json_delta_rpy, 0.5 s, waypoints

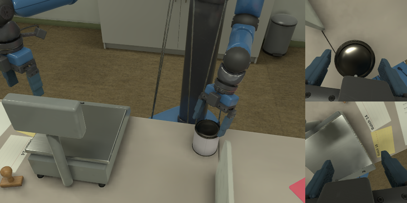R 727 -222 273, 0 0 -100, 0 -100 0, 94. L 448 242 116, 32 -12 -94, -34 -94 0, 94. Camera 1083 389 741, -66 -37 -65, -49 87 1

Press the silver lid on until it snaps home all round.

{"right": {"position": {"x": 0.5, "y": 0.1, "z": -0.5}}, "left": {"position": {"x": 5.0, "y": -1.8, "z": -6.2}, "grip": 0.83}}
